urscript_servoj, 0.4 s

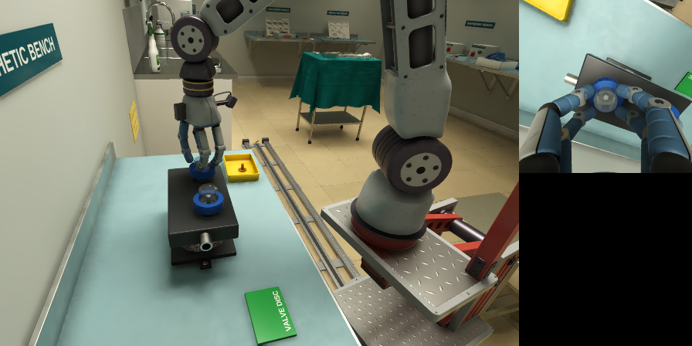R joints 29 12 115 0 52 -133, 693 -224 176, 0 -1 -100, -24 97 -1, 29, tips 19 -23 146, 18 22 146, -18 22 146, -18 -22 146. Torso joints 361. Base. Camera 851 347 490, -41 -76 -51, -89 45 6
servoj([0.5131, 0.2163, 2.0149, -0.0064, 0.9041, -2.3209])
rq_move(196)
set_thumb([0.019, -0.023, 0.146])
set_index([0.018, 0.022, 0.146])
set_middle([-0.018, 0.022, 0.146])
set_ring([-0.018, -0.022, 0.146])
set_torso([0.361])
set_base([0.000, 0.000, 0.0000])

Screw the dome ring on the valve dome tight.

servoj([0.5092, 0.2288, 2.0229, -0.0103, 0.8886, -2.7635])
rq_move(143)
set_thumb([0.018, -0.035, 0.146])
set_index([0.018, 0.036, 0.146])
set_middle([-0.018, 0.035, 0.146])
set_ring([-0.018, -0.035, 0.147])
set_base([0.000, 0.000, 0.0001])
